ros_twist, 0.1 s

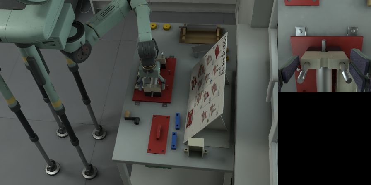R 573 -77 82, 0 -1 -100, -100 1 0, 90. Base. Camera 840 -1179 1560, -17 57 -80, 98 15 -11

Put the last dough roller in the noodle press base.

twist: {linear: {x: 0.001, y: 0.000, z: 0.016}, angular: {x: 0.00, y: 0.00, z: 0.00}}
gripper: {position: 0.090}
cmd_vel: {linear: {x: 0.000, y: 0.000}, angular: {z: 0.00}}
